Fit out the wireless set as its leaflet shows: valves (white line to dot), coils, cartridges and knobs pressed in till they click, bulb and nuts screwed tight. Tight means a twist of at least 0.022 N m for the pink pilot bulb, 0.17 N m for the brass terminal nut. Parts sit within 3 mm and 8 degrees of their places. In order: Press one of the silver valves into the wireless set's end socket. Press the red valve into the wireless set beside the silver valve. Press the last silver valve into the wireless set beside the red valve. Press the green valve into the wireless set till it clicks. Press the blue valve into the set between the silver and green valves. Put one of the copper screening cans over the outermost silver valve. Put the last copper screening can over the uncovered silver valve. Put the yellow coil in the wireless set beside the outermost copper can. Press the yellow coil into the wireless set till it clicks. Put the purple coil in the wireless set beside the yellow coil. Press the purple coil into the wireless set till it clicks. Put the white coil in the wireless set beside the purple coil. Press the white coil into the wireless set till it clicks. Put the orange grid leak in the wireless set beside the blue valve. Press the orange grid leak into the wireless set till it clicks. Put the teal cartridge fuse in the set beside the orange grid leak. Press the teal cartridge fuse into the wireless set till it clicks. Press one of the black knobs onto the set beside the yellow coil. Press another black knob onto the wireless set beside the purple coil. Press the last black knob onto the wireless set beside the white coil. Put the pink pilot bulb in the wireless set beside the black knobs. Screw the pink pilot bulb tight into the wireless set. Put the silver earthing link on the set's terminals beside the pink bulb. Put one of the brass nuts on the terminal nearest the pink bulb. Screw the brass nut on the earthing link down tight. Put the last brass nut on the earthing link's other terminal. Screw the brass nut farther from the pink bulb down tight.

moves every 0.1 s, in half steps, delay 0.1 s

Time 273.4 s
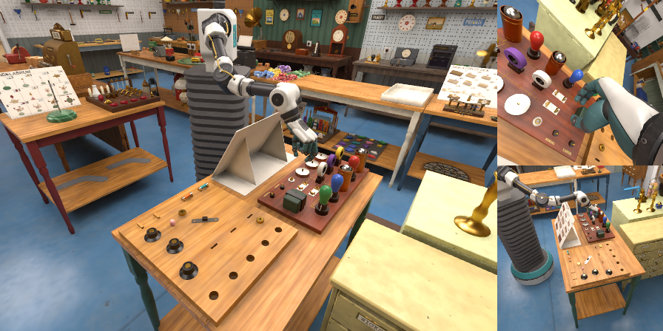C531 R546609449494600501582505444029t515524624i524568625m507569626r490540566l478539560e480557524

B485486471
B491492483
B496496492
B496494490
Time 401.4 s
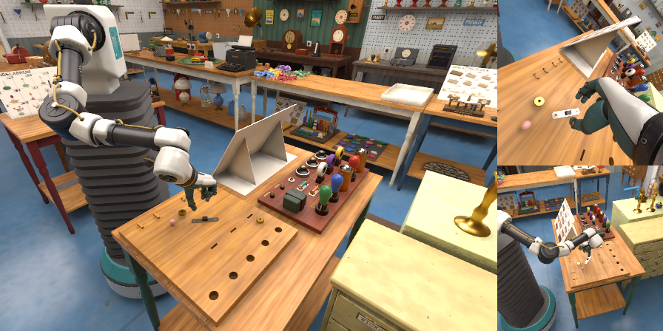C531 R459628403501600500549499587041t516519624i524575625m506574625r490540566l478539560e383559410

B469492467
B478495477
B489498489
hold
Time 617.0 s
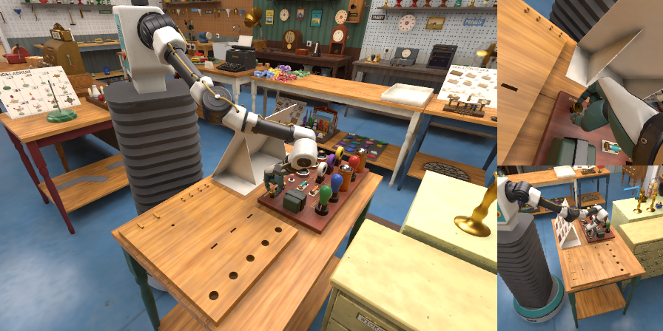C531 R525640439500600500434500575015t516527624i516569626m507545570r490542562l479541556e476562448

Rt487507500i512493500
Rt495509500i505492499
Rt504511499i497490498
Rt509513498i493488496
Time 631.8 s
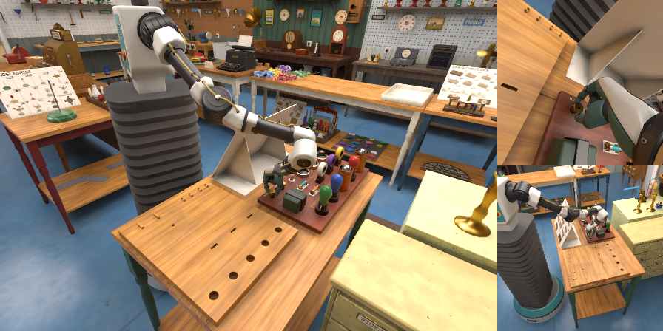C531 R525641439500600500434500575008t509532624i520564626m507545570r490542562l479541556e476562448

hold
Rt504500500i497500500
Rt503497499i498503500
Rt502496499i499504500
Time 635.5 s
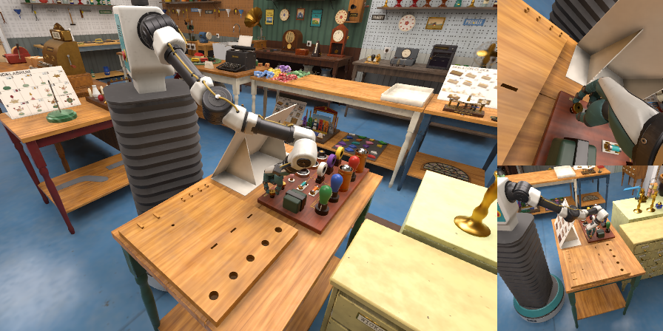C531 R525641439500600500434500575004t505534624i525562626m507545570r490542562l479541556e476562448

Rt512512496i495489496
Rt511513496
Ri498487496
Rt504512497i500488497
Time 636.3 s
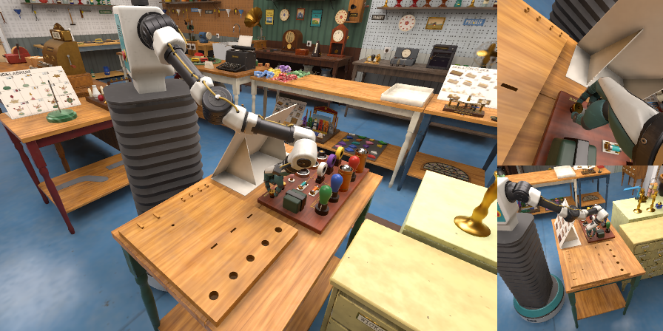C531 R525641439500600500434500575011t516530624i515566626m507545570r490542562l479541556e476562448

Rt499498500
Ri501501500
Rt499500500i500500499
Rt500499500i500499500m500499501
Rt499498500i500499500m499499504r500498504l500500502
Rm499499504
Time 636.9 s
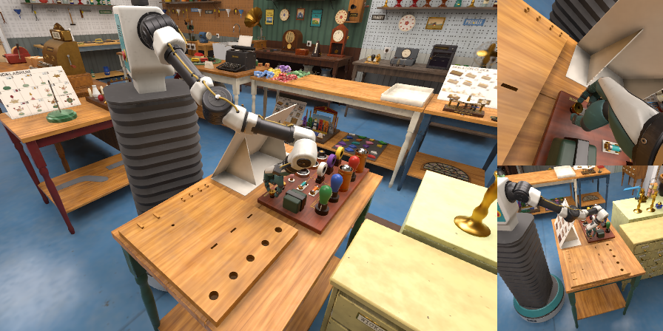C531 R525641439500600500434500575015t517527624i515569626m507545570r490542562l479541556e476562448

Rt498505500i500493500l500498503
Rt499505500r500500501
Rt500505500i500495500l500499501
Rt500502500i500499499
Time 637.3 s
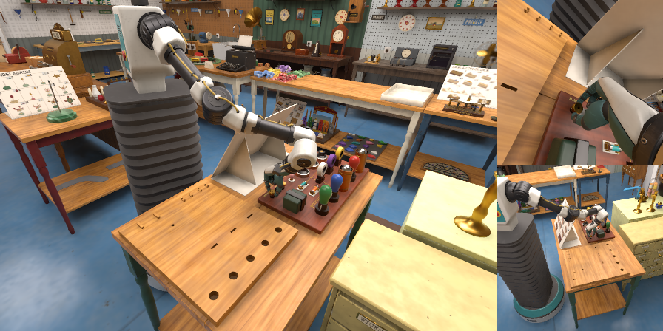C531 R525641439500600500434500575011t515529625i515566627m506544574r490540566l479539560e476562448

Rt500504499i501491498
Rt501508497i502487496m500500498r500500498l500501498
Rt501511496i502484495m500500497r500500497l501500497
Rt501511497m500500497l501501497
Ri502486496m500500497r500500497l501501498
Rm500500497r500500497l500500498
Rm500500497l500500498
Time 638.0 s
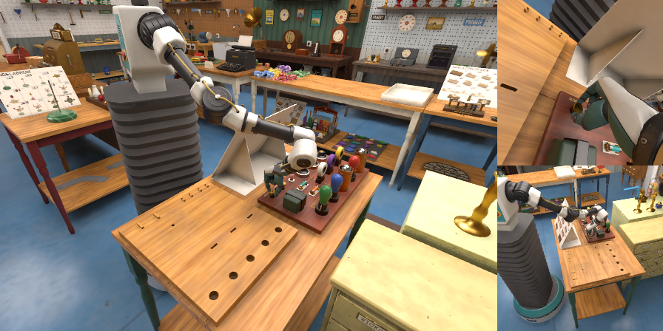C531 R525641439500600500434500575009t515530624i515564626m506544570r490540562l479540556e476562448

Rm500500497r500500497l500500498
hold
Rt500511497m500500497r500501497l500501498
hold
Rm500500497r499501498l500501498
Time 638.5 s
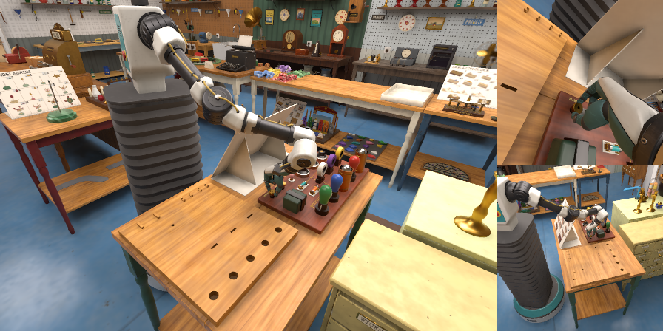C531 R525641439500600500434500575009t515530624i515564626m506545566r491541558l479540553e476562448

hold
hold
Rr500502499
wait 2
Rt501510497i502490497m500500501r500499501l500500501
Rt500499500i500501500m500500502r500499502
Rt499495500i500505500m500500503r500499502l500499502
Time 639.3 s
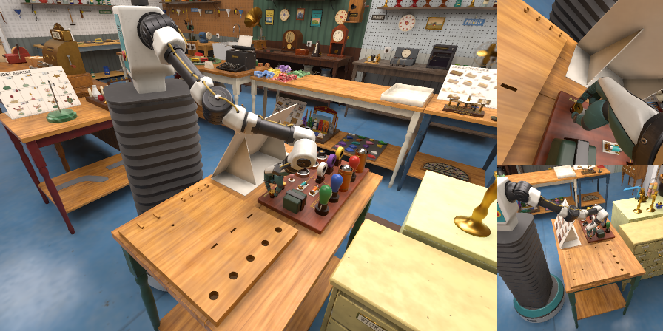C531 R525641439500600500434500575009t515530624i515565626m506544564r490542556l478541552e476562448

Rt495496500i504503500r500500502
Rt490499500i510500500m500500502r500500502l501499502
Rt486505500i513495500m500500502
Rt488507500i511493500r500499502l501500502
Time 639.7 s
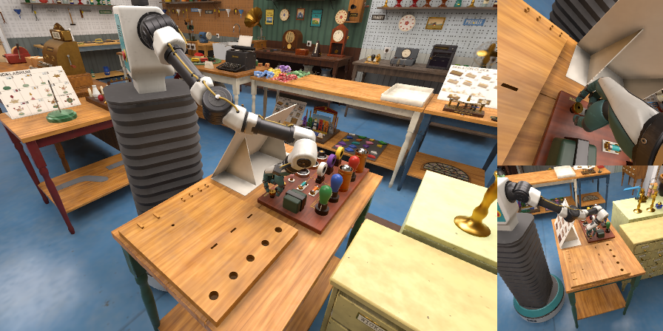C531 R525641439500600500434500575014t507527624i523568626m506544567r490542559l478540554e476562448

Rt496508500i504492499m500500502
Rt504510499i497490498
Rt510512499i494488497
Rt511508499r500500501
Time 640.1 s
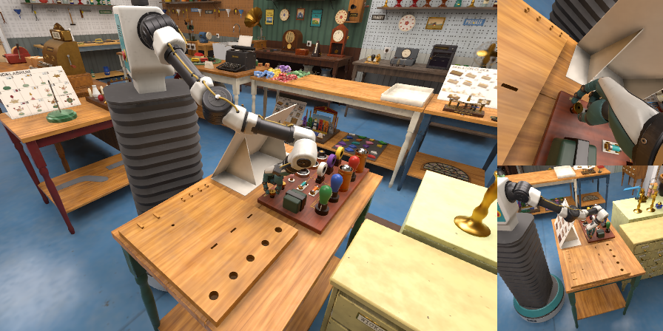C531 R525641439500600500434500575001t501536624i529559626m506544569r490541561l479540555e476562448

Ri495491497
Rt510507499i494491497m500500501l500500501
Rt510508498i494491496
Rt511508497i494491496
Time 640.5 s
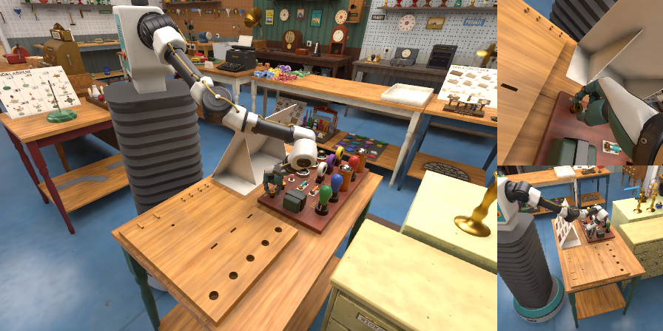C531 R525641439500600500434500575003t504535625i526561626m506544569r490541562l479540556e476562448

R497496503t512509497i495490496
Rt512510496i495489496
Rt511511496i495488496
hold
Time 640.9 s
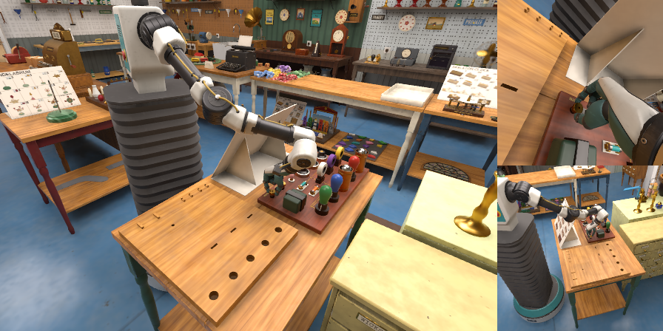C531 R525641439500600500434500575008t510531624i519564626m506544570r490541562l479540556e476562449

Rt504500500i497500500
Rt502497500i499503500
Rt501496500i500504500
Rt498497500i502503500
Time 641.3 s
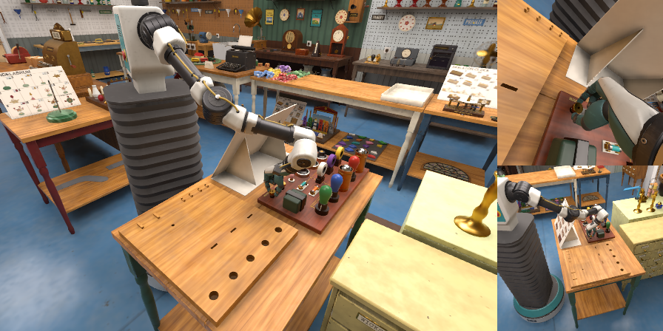C531 R525641439500600500434500575012t515529624i515567626m506544570r490541562l479540556e476562449

Rt492499500i507500500
Rt487503500i512496500
Rt486507500i512494500
Rt492508500i507493500
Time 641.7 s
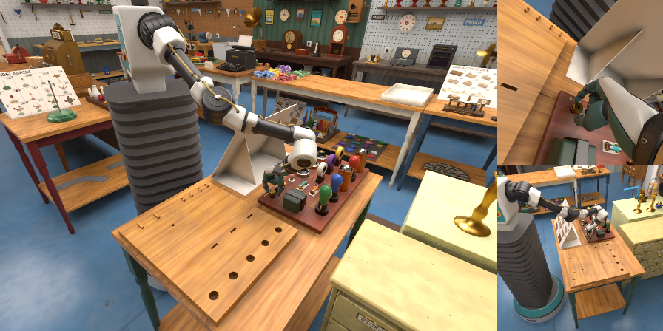C531 R525641439500600500434500575012t504528624i526566626m506544570r490541562l479540556e476562448

Rt501510499i500491498
Rt508512499i495488497
Rt510512498i494488496
Rt511507499i495491497
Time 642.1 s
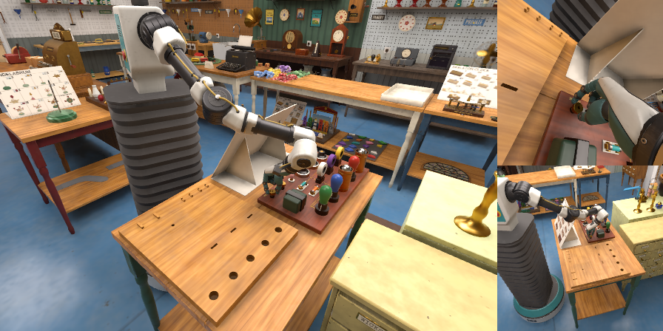C531 R525641439500600500434500575000t502537624i528559626m506544570r490541562l479540556e476562448

Ri495491497
Rt511507499i494491497
Rt511507498i494491496
Rt512508497i494490496
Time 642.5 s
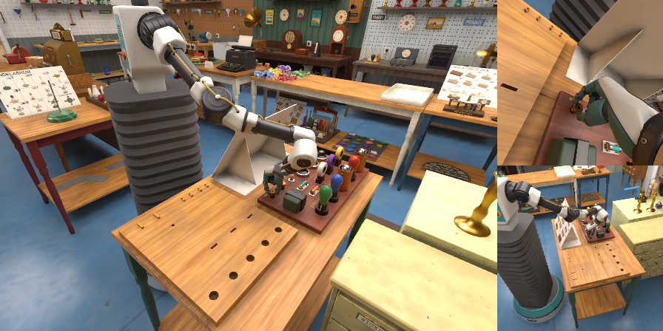C531 R525641439500600500434500575003t504535624i525561626m506544570r490541562l479540556e476562448

Rt512510497i494490496
Rt512511496i495489496
Ri496488496
Rt508513496
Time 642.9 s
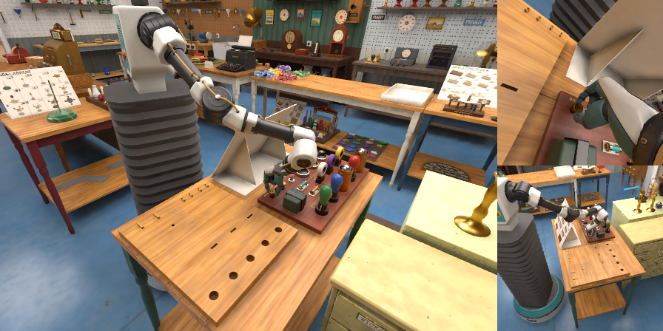C531 R525641439500600500434500575008t512531624i518564626m506544570r490541562l479540556e476562449

Rt502498500i498501500
Rt501495500i500504500
Rt500495500i501504500
Rt495498500i505502500
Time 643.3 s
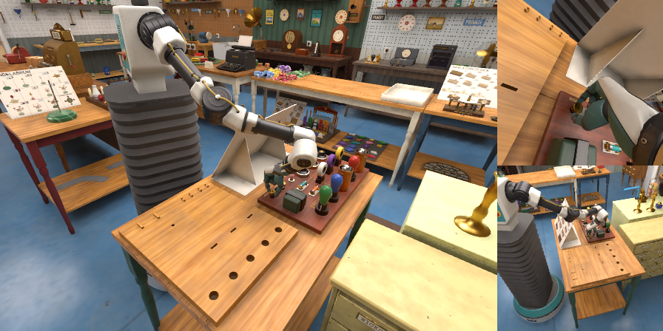C531 R525641439500600500434500575013t515528624i515567626m506544570r490541562l479540556e476562449

Rt489502500i510498500
Rt486506500i513494500
Rt490508499i510493499
Rt497509499i503492499
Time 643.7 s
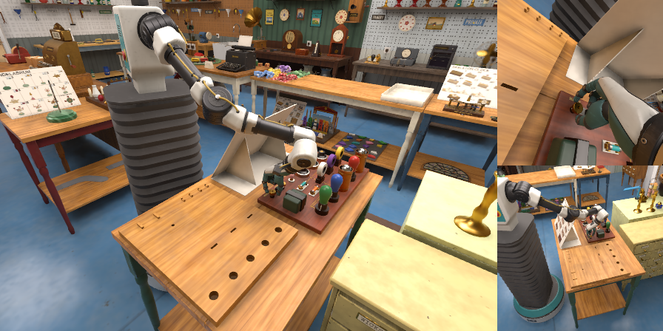C531 R525641439500600500434500575010t502530625i528564626m506544570r490541562l479540556e476562448

Rt505511499i496490498
Rt509512499i493488497
Rt510507500i494490498
Rt510507499i495491497
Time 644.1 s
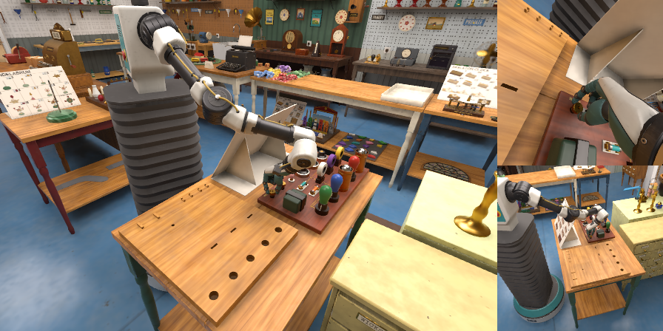C531 R525641439500600500434500575000t502537624i527559626m506544570r490541562l479540556e476562448

Rt511507498
Rt511508498i495491496
Rt512508498i494491496
Rt512509497i494490496
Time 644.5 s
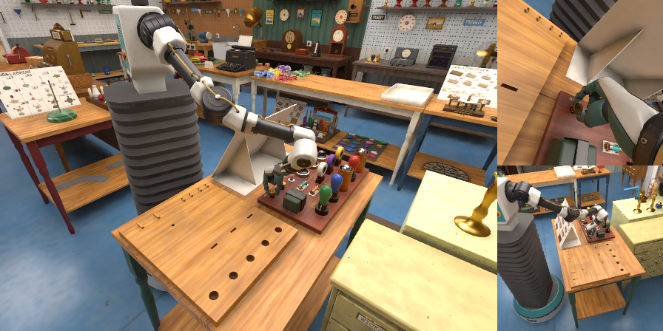C531 R525641439500600500434500575004t505534624i525561626m506544570r490541562l479540556e476562448

Rt512510497i495489496
Rt511511496i496488496
Rt510512496i497488496
Rt506511496
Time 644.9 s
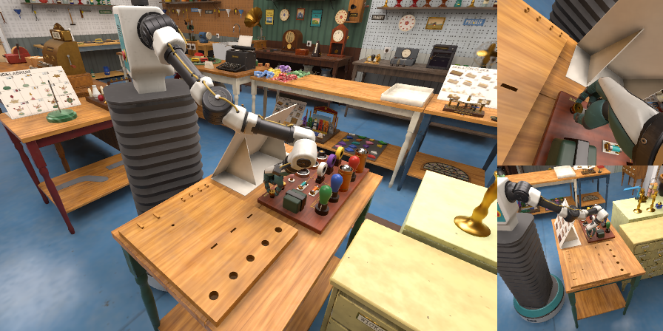C531 R525641439500600500434500575008t511531624i517564626m506544570r490541562l479540556e476562449

Rt504505498i499495498
Rt503497500i499503500
Rt503495500i499505500
hold
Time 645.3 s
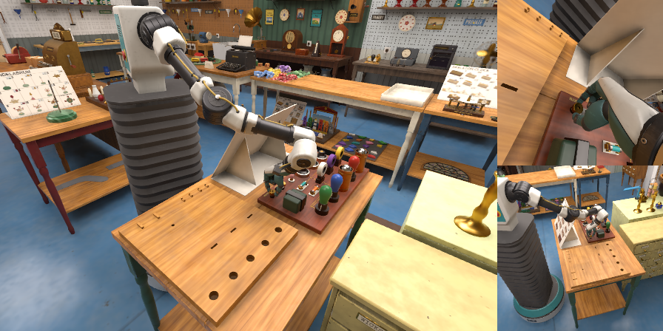C531 R525641439500600500434500575011t514529624i515566626m506544570r490541562l479540556e476562449

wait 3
Rm500500501
Rt500499501m500499504r500500502l500500501
Rr500499504l500499503
Rt500497500i500502499r500499503
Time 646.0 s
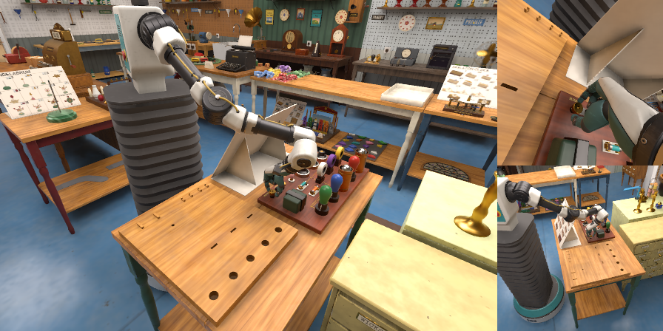C531 R525641439500600500434500575016t515526624i515569626m506544571r490541562l478540557e476562448

R493496504m500500501r500500502
Rt500498500i500501500
R493496504
R495494504
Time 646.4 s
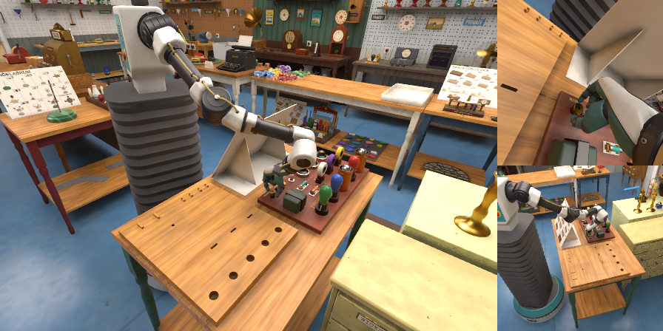C531 R525641439500600500434500575019t515523624i515571625m506543574r490540566l478539559e475562448

hold
hold
hold
Rt500506500i500494500
hold
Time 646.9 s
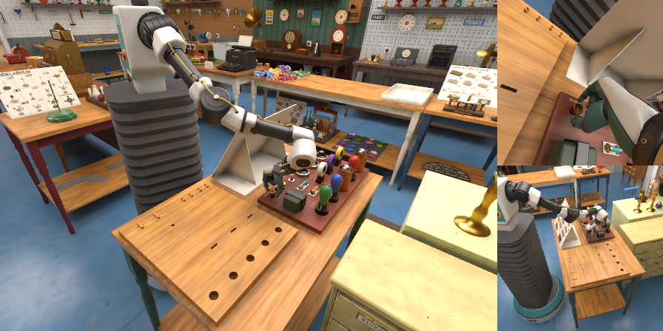C531 R525641439500600500434500575019t515523624i515571626m506543574r490540566l478539559e475562447

Rt500505500i500493500
Rt500505500i500494500
Rt500499500i501493500
Rt500502499i500496499
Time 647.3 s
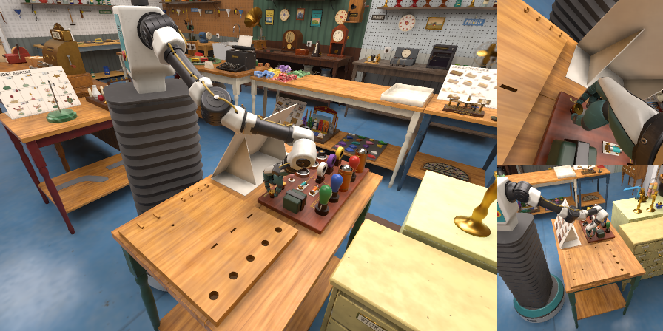C531 R525641439500600500434500575010t515528625i515564626m506543574r490540566l478539559e475562447

Rt501507498i501493497m500500499r500500499l501500499
Rt501512497i502490496m500500497r500500497l501500497
Rt501513497i502488496
Rm500500497r500500497l501500497
Rm500500497r500500497
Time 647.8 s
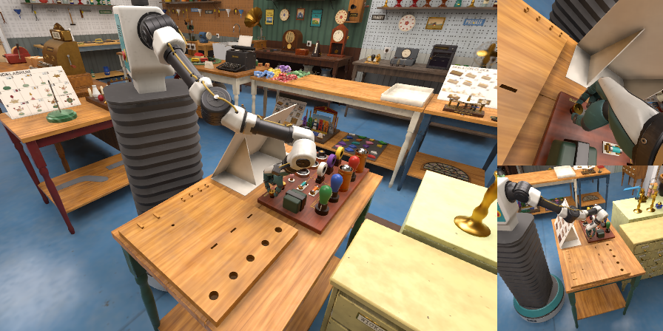C531 R525641439500600500434500575009t515529624i516562625m506544572r490540563l479539557e475562448

Rm500500497l500500498
Rm500500497r500500497l500500498
hold
Rm500500497r499501497l500501498
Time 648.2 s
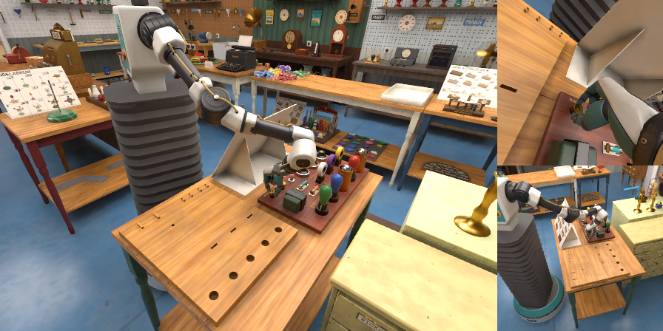C531 R525641439500600500434500575009t515529624i515562625m507544568r491540560l479539554e475562447

hold
Rm500500497l500501498
hold
Rm500501498r500501499l500501499
hold
